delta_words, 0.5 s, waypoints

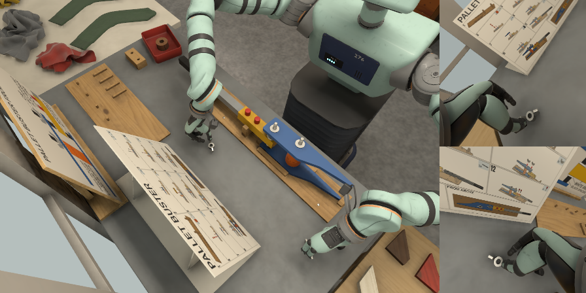R -55 775 463, 45 89 -7, -89 45 -3, 4, tips 12 28 104, 13 51 105, 6 37 63. L 221 760 144, 0 100 0, 88 0 47, 18, tips 13 -18 104, 13 -61 105, 5 -37 63. Base. Camera 1669, -1 87 49, 100 1 0

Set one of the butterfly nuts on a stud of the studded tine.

R right 10 up 1 near 2 ccw 11 tipleft 17 open 8t500494500i500506500 L right 0 tipaway 0 open 1t500500500i500500500m500500500 B500500500
